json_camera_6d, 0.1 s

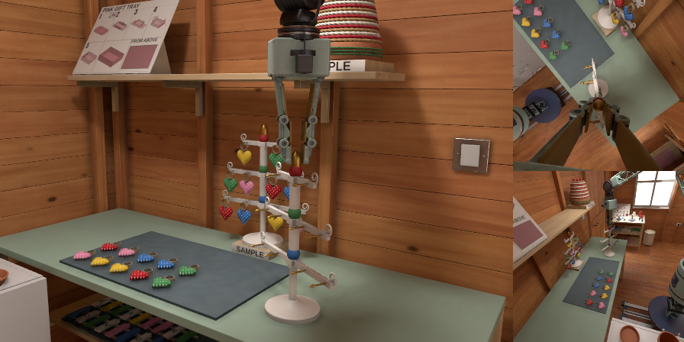R 87 -41 1030, -1 99 17, 99 -2 16, 25. Base. Camera 510, 1 -98 -17
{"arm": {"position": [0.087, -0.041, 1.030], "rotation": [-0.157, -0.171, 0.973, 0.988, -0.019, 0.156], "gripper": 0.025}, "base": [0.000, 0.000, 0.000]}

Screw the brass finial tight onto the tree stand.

{"arm": {"position": [0.087, -0.035, 1.031], "rotation": [0.154, -0.168, 0.974, 0.988, 0.035, -0.151], "gripper": 0.017}, "base": [0.000, 0.000, 0.000]}
